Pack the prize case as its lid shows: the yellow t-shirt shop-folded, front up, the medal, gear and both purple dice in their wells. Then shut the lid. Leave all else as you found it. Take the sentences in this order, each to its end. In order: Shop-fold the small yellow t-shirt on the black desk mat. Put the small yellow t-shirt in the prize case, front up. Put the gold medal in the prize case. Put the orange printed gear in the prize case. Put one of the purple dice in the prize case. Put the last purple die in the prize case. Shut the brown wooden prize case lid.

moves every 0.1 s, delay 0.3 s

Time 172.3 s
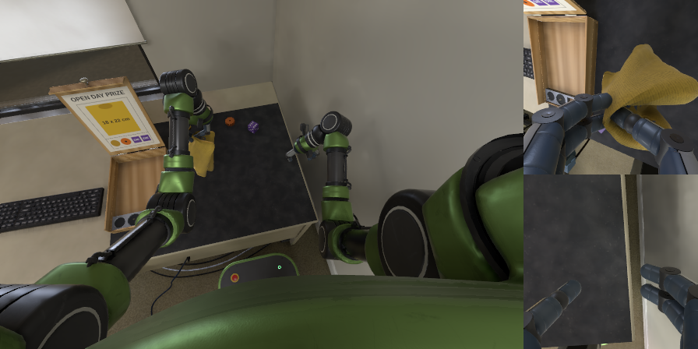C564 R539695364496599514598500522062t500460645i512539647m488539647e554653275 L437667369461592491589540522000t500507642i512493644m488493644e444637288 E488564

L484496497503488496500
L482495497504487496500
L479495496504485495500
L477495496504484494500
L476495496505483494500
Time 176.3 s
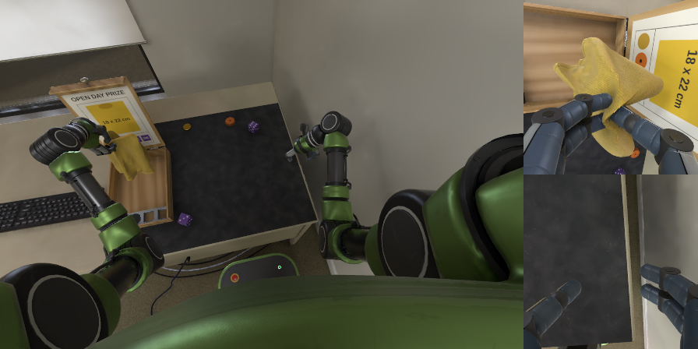C564 R541695362497599514598500519062t500460645i512539647m488539647e553654272 L368664361494594532484467593000t500507642i512493644m488493644e422648262 E488564

hold
hold
L500499499
hold
hold
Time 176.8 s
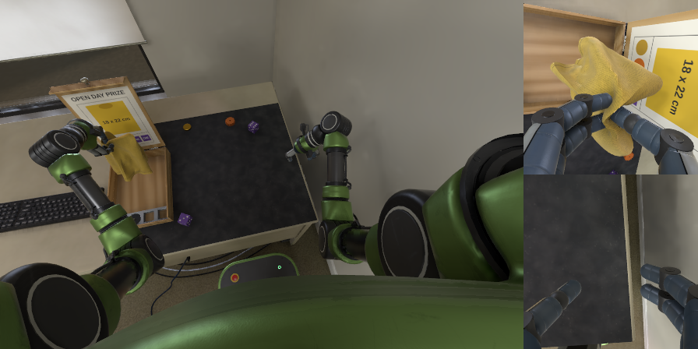C564 R541695362497599514598500519062t500460645i512539647m488539647e553654272 L366664360493594534482466592000t500506642i512493644m488493644e422649261 E488564

hold
hold
hold
hold
hold
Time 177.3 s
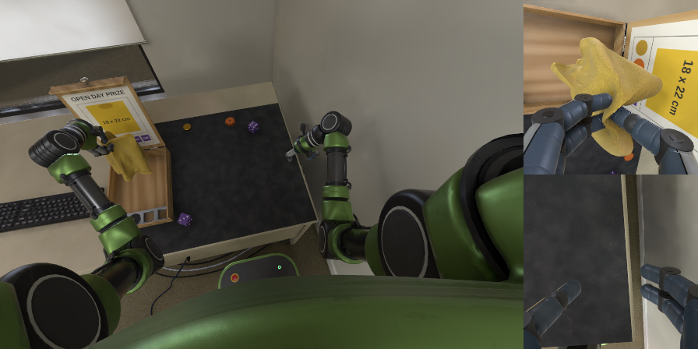C564 R541695362497599514598500519062t500460645i512539647m488539647e553654272 L366664360493594534482466592000t500506642i512493644m488493644e422649261 E488564

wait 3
L501499499501500500500
L500500499502500500500
L500501500504500501500
L500501500506500501500
L500502501508500502500
L500502501509500502500
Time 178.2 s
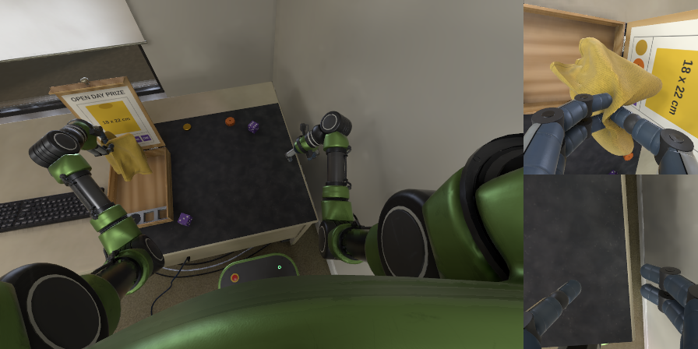C564 R541695362497599514598500519062t500460645i512539647m488539647e553654272 L366664361493594535482465592000t500507642i512493644m488493644e422649261 E488564

L500504502510500502500
L500503502511500502500
L500504502512500502500
L500504502512500503500
L500504502513500503500
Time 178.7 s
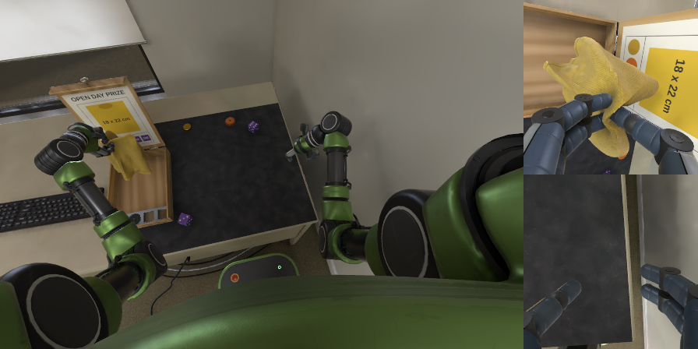C564 R541695362497599514598500519062t500460645i512539647m488539647e553654272 L366665361492590543483456588000t500507642i512493644m488493644e424650257 E488564

L500505502512500503500
L500504502513500503500
L500504502512500503500
L500504502512500503500
L500504502512500502500
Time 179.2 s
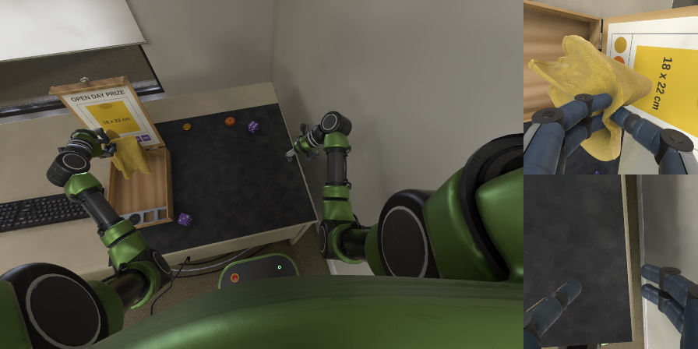C564 R541695362497599514598500519062t500460645i512539647m488539647e553654272 L366667363489582556485443580000t500507642i512493644m488493644e428652252 E488564

L500505502512500502500
L499504502513500502500
L499504502512500503500
L499504502511500502500
L500504501510500502500
